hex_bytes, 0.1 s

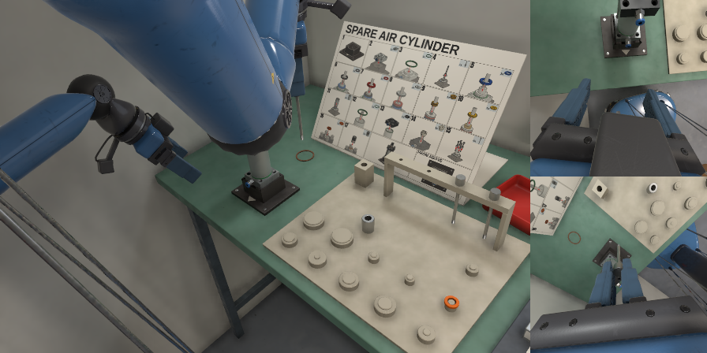R 2 351 701, 0 100 0, 3 0 -100, 14. L -237 476 679, 45 86 22, 45 0 -89, 80. Base. Camera 1431, -10 61 78, 99 15 0

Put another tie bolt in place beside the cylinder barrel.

75F7D87FE81F7EC639E8980080080080080080025E800800800
